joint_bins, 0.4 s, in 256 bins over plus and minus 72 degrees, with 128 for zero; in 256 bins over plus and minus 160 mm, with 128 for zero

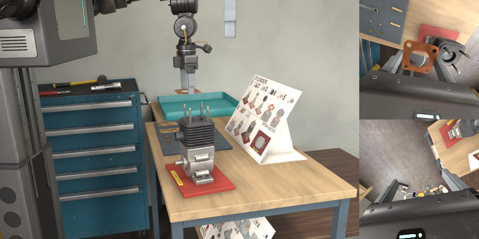R joints 128 25 -128 83 -75 36 141, 585 -293 498, 0 0 -100, 0 100 0, 110. L joints 100 20 -111 115 -71 2 24, 455 145 291, 0 0 -100, 36 -93 -1, 80. Torso joints 914. Base. Camera 567 -980 518, -12 95 -29, 99 12 -4

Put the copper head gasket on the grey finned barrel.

128 128 128 128 128 128 128 255 130 105 125 104 133 138 130 180 130 128 128 128
